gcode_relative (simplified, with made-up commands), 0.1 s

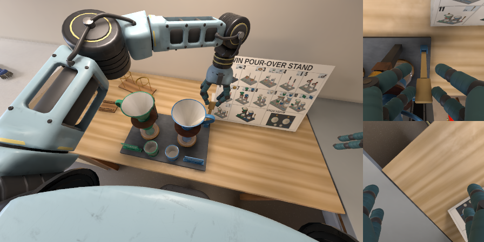R 301 -441 1021, 0 0 -100, 63 78 0, 112, tips 19 -66 131, 19 66 132, -19 66 132, -19 -66 131. L 471 -39 975, -17 0 -99, -1 -100 1, 30, tips 18 23 131, 19 -23 132, -19 -18 132, -19 19 132. Base. Head 12 57. Camera 121 12 1341, 53 11 -84, 20 -98 0

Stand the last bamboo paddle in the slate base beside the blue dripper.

T1 G91 G1 X0.0 Y0.0 Z0.0 A0.0 B0.0 C0.0 S111.2
T2 G91 G1 X-0.1 Y-0.1 Z-1.0
